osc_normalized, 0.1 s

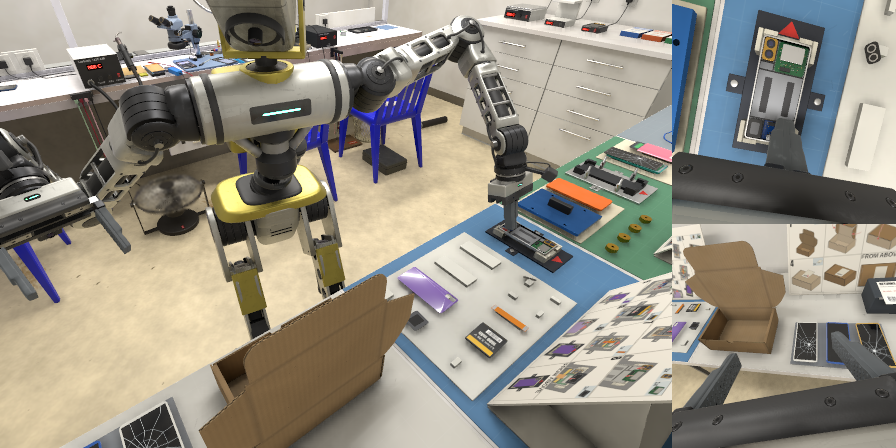R 288 -357 250, 78 36 -52, 45 -89 5, 110. L 295 506 41, 32 6 -95, 19 -98 0, 0. Base. Camera 766 -195 609, -71 33 -62, 42 91 0

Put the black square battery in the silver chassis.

[0.000, 0.000, 0.000, 0.000, 0.000, 0.000, -1.00, 0.002, -0.002, 0.028, 0.000, 0.000, 0.000, 1.00, 0.000, 0.000, 0.000]
